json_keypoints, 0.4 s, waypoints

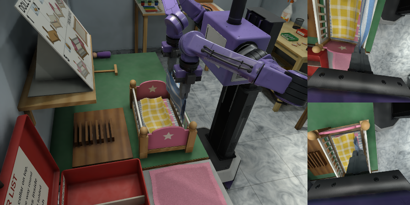R 377 102 253, 0 0 -100, -100 5 0, 3. L 387 290 252, 0 0 -100, -100 5 0, 3. Base. Camera 710 946 793, -23 -74 -63, -97 26 5
{"right": {"points": [377.0, 102.5, 373.1, 387.8, 101.4, 253.1, 365.2, 102.5, 253.2]}, "left": {"points": [387.2, 290.4, 372.4, 375.4, 290.9, 252.4, 398.4, 289.7, 252.4]}, "base": [0.0, 0.0, 0.000]}

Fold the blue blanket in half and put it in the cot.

{"right": {"points": [373.9, 103.7, 336.7, 385.6, 102.6, 216.6, 361.4, 103.8, 216.7]}, "left": {"points": [384.6, 291.5, 336.7, 374.4, 291.9, 216.7, 394.4, 290.8, 216.6]}}
